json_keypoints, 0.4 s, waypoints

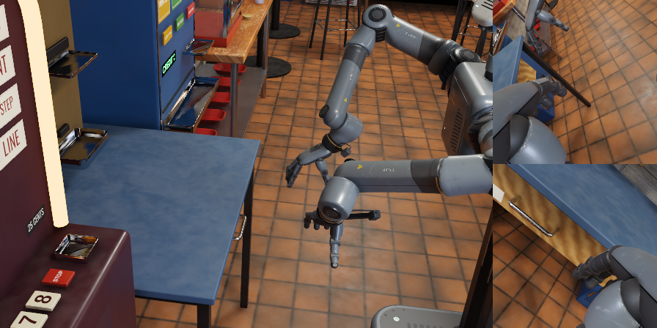R 494 -113 765, -3 0 -100, 100 1 -3, 96, tips 17 -13 122, 29 106 124, 6 107 124, -18 107 121. L 436 306 831, 0 6 -100, -21 98 6, 96, tips 17 36 107, 32 -130 106, 6 -131 108, -21 -131 104. Base. Camera 501 1497 1705, 10 -87 -48, -99 -14 3
{"right": {"points": [497.1, -113.0, 885.3, 436.0, -113.7, 766.9, 552.0, -112.3, 763.9], "thumb": [16.8, -13.1, 121.7], "index": [29.0, 105.8, 123.5], "middle": [5.6, 107.2, 124.2], "ring": [-18.0, 106.9, 121.3]}, "left": {"points": [436.5, 297.9, 950.7, 424.3, 362.1, 834.5, 448.3, 248.9, 827.3], "thumb": [16.6, 36.1, 107.2], "index": [31.8, -130.1, 106.1], "middle": [5.6, -131.0, 107.7], "ring": [-20.5, -130.7, 103.6]}, "base": [0.0, 0.0, 0.000]}

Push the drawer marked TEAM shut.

{"done": true}
